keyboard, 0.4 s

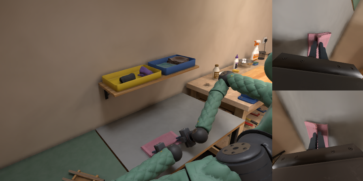R 231 828 936, -42 65 64, 36 76 -54, 4. L 61 830 819, -42 64 64, -35 -77 53, 9. Camera 856, -3 43 90, 100 6 0

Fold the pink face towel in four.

R> a1 r3 w3 z15 L> a2 r4 w3 z11
